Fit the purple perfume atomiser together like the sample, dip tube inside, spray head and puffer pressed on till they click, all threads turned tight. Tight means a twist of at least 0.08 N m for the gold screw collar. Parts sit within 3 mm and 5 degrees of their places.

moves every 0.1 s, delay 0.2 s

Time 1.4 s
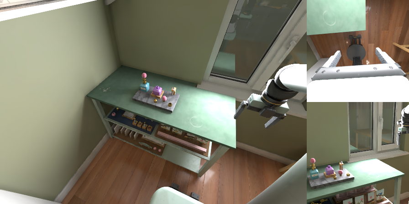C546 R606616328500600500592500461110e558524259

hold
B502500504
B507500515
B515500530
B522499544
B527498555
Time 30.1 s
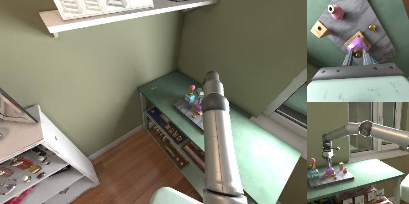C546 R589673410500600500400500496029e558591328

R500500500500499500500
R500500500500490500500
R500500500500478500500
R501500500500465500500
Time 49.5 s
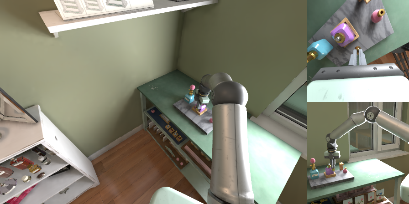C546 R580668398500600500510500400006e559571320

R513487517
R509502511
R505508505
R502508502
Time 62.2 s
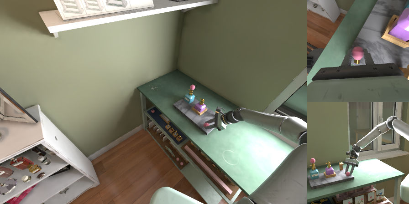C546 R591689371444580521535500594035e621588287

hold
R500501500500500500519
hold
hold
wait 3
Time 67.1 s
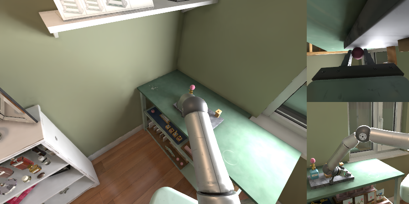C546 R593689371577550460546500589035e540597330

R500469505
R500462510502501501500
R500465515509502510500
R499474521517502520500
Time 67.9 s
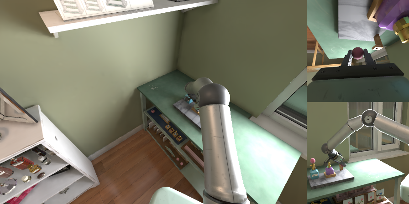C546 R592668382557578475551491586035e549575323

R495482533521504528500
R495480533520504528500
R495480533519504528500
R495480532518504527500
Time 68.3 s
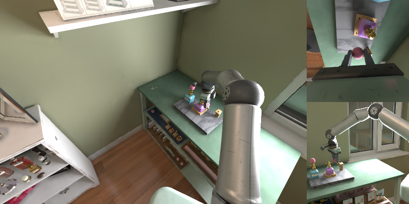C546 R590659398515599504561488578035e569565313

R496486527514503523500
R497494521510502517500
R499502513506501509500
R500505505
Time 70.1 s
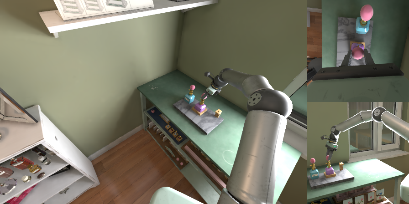C546 R589657411480594527568494573035e585572311

R499506500
R499508500
R499510500
R499512500
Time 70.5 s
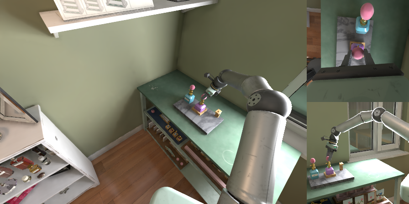C546 R589658411480594527568493573035e585572311

R499515500
R499517501
R499520501
R500502501500500500500
R500501501499500500500
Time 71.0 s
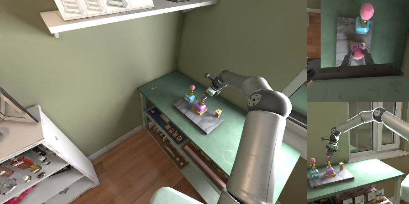C546 R589658412480594528568493573035e586572312

hold
hold
R500501500
hold
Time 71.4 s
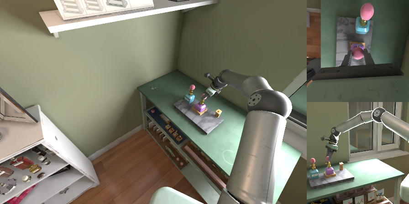C546 R589658411480594527568493573035e586572311

hold
R500499499499500500500
R500497499
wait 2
R500496499
R500496499499500500500
hold
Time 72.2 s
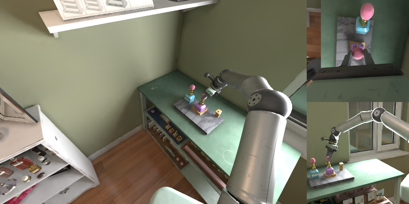C546 R589658411480594527568493573035e585572311

hold
R500501499
R500503499
R500503499
R500503499499500500519
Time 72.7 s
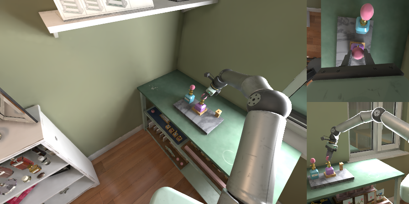C546 R589658411480594527568494573035e585572311

hold
hold
hold
R500499500
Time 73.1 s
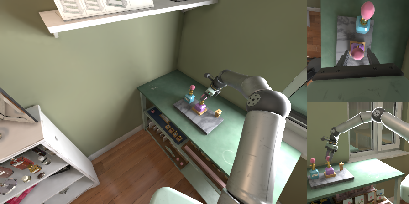C546 R589659411480594526568494573054e585573311

R501493498
R503485495
R505474491
R506467487
R504469480
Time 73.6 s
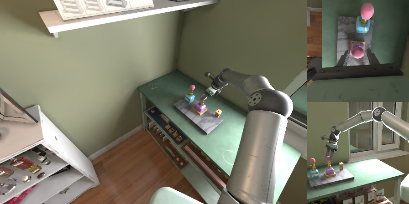C546 R589654409480594526568494573054e585568309

R500476476
R499483477
R499488482
R499493488
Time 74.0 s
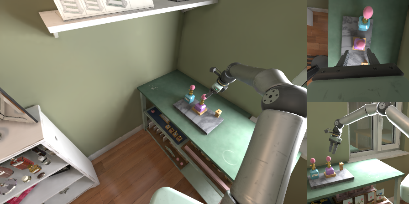C546 R591643402480594526568494573054e586559302

R499496493
R500498497
R500499499
hold
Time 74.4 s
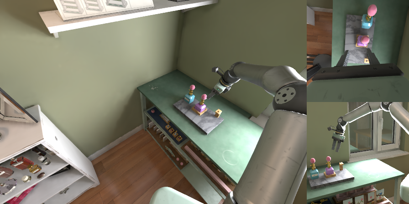C546 R590639396480594526568494573054e585554297

hold
hold
hold
hold
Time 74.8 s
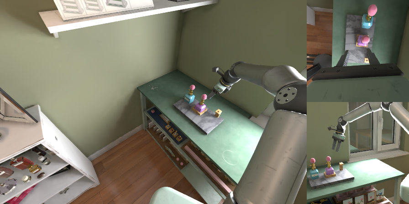C546 R590639395480594526568494573054e585553296

hold
hold
hold
hold
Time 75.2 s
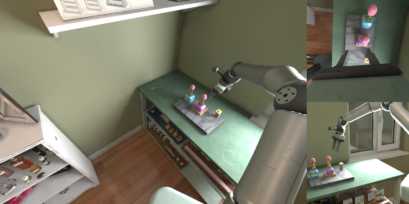C546 R590639395480594526568494573054e585553296

done
